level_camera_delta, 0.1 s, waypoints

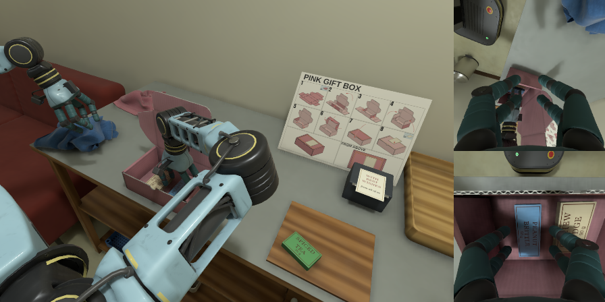R -116 570 539, 0 100 0, -89 0 46, 59, tips 19 -37 131, 19 38 131, -19 41 131, -19 -39 131. L -391 428 633, 43 90 -2, 4 0 100, 26, tips 19 21 131, 19 -21 131, -19 -21 131, -19 21 131. Base. Camera 614, 3 63 78, 100 -5 0

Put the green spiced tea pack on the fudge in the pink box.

R494422484500500500499t500500500i500500500m500497500r500501500 L500500500500500500501t500500499i500500500m500500500r500500500 B500500500
